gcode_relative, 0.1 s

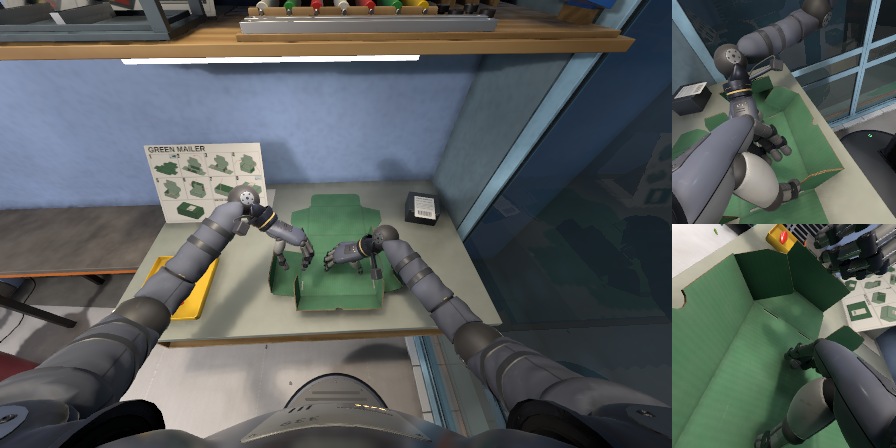R 497 -25 16, 3 3 -100, 13 99 4, 96, tips 16 -11 122, 21 105 124, 5 99 126, -13 107 122, -28 103 103. L 439 114 149, -38 -2 -92, -5 100 0, 32, tips 15 -23 124, 21 -70 125, 4 -71 125, -13 -71 121, -27 -73 109. Base. Head 0 50. Camera 123 -1 705, 64 0 -76, 0 -100 0

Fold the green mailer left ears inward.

T1 M100 (middle) -1.0 4.8 -0.1
T2 G91 G1 X0.0 Y0.0 Z0.0 A0.0 B0.0 C0.0 S31.9
